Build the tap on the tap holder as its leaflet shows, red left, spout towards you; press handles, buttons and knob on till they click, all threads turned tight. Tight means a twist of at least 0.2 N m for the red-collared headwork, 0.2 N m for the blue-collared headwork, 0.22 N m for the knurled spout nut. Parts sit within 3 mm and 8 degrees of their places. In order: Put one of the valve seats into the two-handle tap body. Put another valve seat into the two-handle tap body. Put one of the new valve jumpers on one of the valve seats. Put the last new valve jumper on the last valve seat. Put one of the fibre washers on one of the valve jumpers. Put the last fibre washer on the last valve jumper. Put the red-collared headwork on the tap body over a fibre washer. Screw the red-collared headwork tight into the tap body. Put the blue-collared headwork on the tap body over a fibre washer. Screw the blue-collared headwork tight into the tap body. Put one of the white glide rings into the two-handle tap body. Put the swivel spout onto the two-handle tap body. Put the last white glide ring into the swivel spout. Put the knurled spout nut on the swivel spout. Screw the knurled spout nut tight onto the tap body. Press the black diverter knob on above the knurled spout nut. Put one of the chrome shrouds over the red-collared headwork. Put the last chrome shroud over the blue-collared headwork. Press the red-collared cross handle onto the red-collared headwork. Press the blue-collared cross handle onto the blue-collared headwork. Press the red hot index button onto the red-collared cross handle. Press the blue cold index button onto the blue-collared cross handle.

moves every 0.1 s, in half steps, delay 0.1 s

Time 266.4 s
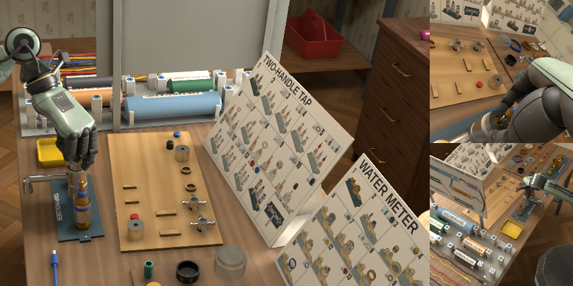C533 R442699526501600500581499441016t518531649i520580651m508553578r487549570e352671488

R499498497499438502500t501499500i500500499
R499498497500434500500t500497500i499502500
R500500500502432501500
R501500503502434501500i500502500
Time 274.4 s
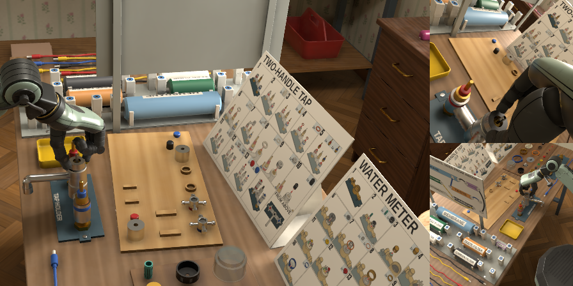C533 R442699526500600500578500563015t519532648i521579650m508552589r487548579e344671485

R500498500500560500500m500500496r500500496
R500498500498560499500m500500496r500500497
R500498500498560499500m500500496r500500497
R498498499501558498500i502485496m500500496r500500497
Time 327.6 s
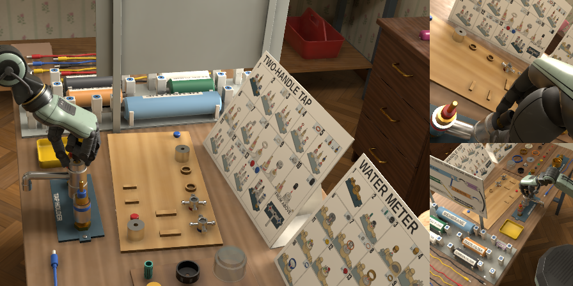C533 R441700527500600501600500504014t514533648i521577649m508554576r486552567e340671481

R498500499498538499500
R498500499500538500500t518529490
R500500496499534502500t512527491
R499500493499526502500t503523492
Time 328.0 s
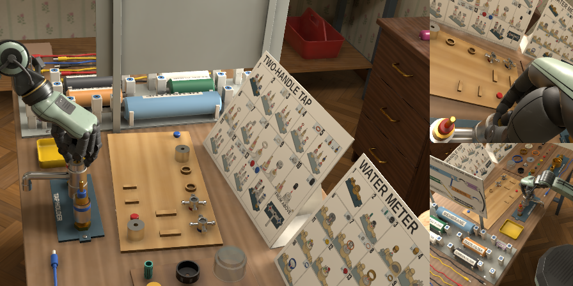C533 R442700528501600501597499477010t526537648i521577649m508554576r486552567e344671483

R495500491499514502500t493512497i504474491
Rt489509497i504476491
Rt489505499i504477491
Rt490506498i504477491
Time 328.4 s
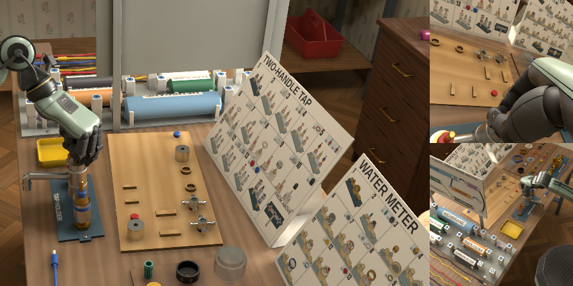C533 R443699528501600501594499466000t532558641i522570648m508554576r486552567e347671485

R496498498500500500500i504477491
Rt491506499i504476491
Rt493506498
Rt494507498i504479491
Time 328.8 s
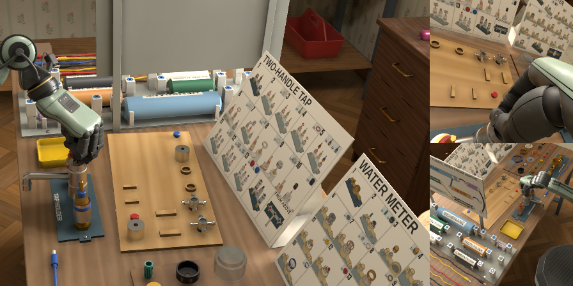C533 R444699528502600502594499465000t529559641i522566648m508554576r486552567e348671485

R498498499500500500500t493508497i504477490
hold
Rt493508496
Rt493509495
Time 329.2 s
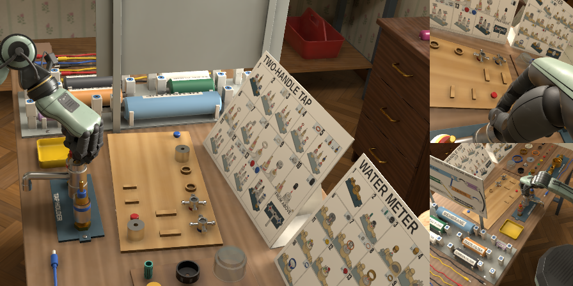C533 R444699528502600502594499465000t531558642i526567649m508554576r486552567e348671485

Ri500477489
Rt492508495
Ri501479490
Rt494506495i504480491
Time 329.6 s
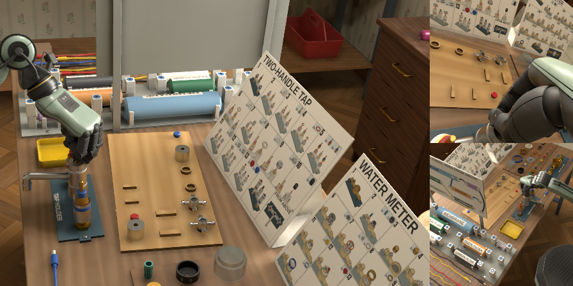C533 R444699528502600502594499465000t530558642i522566649m508554576r486552567e348671485

R498498499i503481491
Rt494506495
Ri502482492
Rt495505496i503484493
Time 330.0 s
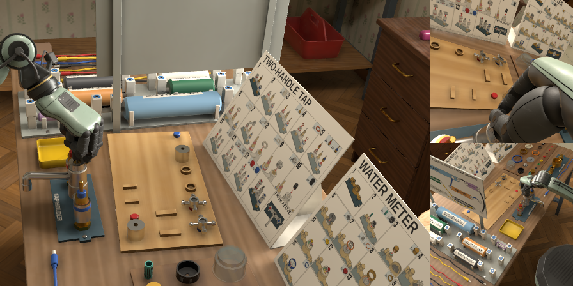C533 R444699528502600502594499465000t529556640i522565648m508554576r486552567e348671485

hold
Rt496505496
Rt496500498i502490496m500500501r500499501
Rt494485503i499506502m500501504r500498505
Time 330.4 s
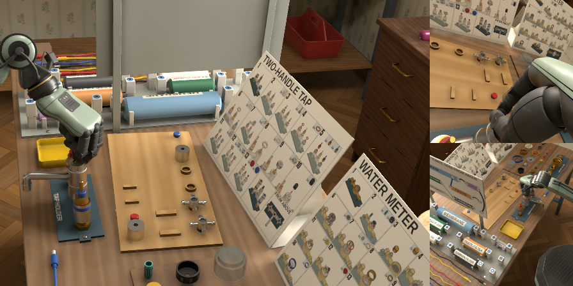C533 R444698528502600502594499465000t529555639i522564648m508554576r486552567e348671485

Rt493474505i496523505m500500507r500495509
Rt494471505i496528505m500499507r500497509
R498504499t495475505i496522503m500499505r500499508
Rt496482506m500500503
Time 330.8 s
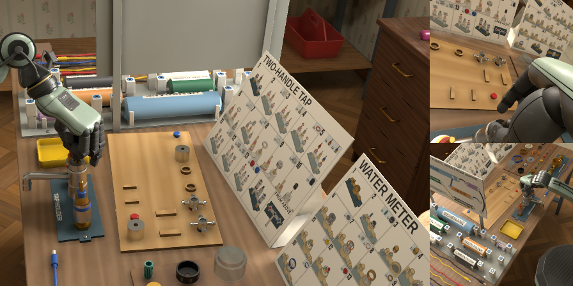C533 R444698528502600502594499465016t523535642i519588653m508553583r487548576e348671485

Rt497491504i499502500m500500503
Rt499500502
Rt500503501m500500503
Rt501504500
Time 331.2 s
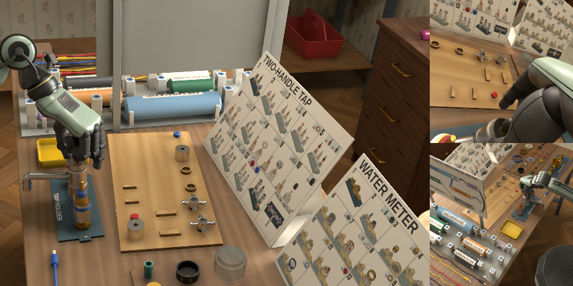C533 R444699528502600502594499465032t519522647i518593653m508553586r486548580e348671485

Rm500500502
Rt500502500m500500502
Rt500502501m500499502
hold
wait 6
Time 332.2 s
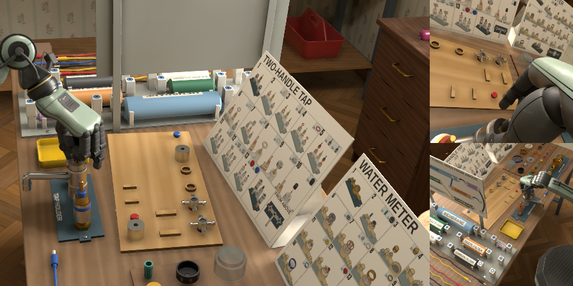C533 R444699528502600502594499465027t520526648i518593653m508552590r486548580e348671485

R482506486496486505500t499505500i500495500
R468512474493470508500t499501500i500499500
R474510479496456505500
R490504494500446500500
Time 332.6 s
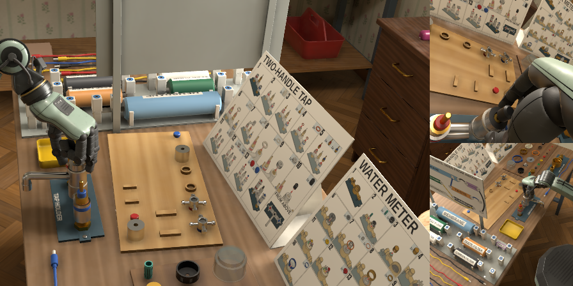C533 R439700525498600498599502486024t519528648i518591653m508552590r486548580e342671481

R500500500500440500500
R502502501500440500500i500499499
R500500500501444498500i500497498
R497500501501452498500i501496497
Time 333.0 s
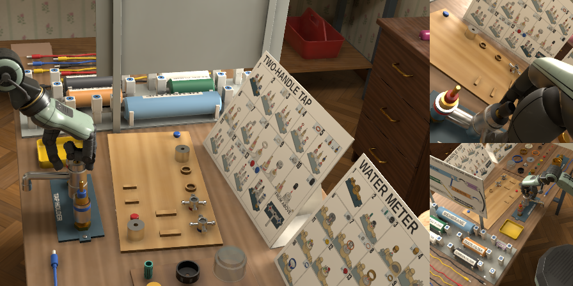C533 R439700524499600497597501526025t519527648i518592653m508552590r486548580e338670481

R499500502500472500500i501495497
R499502502m499501500
hold
Ri500496499
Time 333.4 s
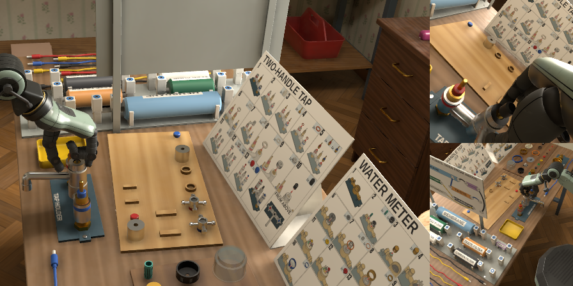C533 R439700524500600498591501542024t519527648i519589650m508552589r486548580e337670482

Ri500495499
Ri500494499
R502500505502500501500i501493499
R507498509504502502500m500500502
R507498509i501493500
R507498509502500501500
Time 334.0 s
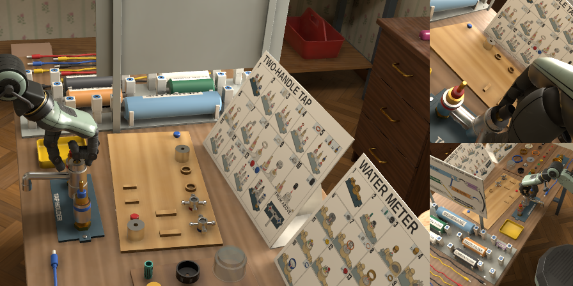C533 R440700525500600500591500542022t519527648i520585649m508552589r486548580e338671482

Rm500501502
Ri499500501
Ri498507503
Ri498509503
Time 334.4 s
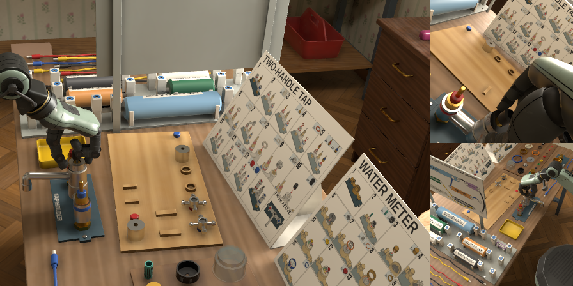C533 R441699526500600501591500542021t519527648i520582650m508552589r486548580e339671483

Rt500501500i499503502m500501501
R502502501t500505500i500496501
Ri501491501
R502502501498500499500t500504500i501489500m500500501
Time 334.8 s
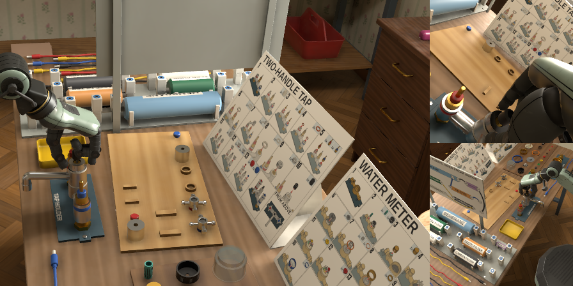C533 R441699526500600501591500542021t519530649i519587653m508553589r486548580e339671483

Rt500504500i501488499
Rt500499500i501489499
R500502500500502500500t501504499i502486498m500500499
R500502500500510500500t501515496i504475493m500500497r500500497
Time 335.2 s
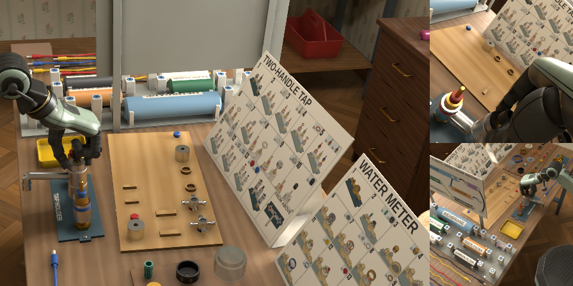C533 R441700526500600500591500542016t519531649i520579653m508553590r486548580e339671483

R498502499500518500500t502527492i506465487m500499496r500500496
R496500500500524500500t503531490i507463485m500500496
R496500500499526502500m500500496r500500497
R495500502499528502500i504463485m500500496r500500497
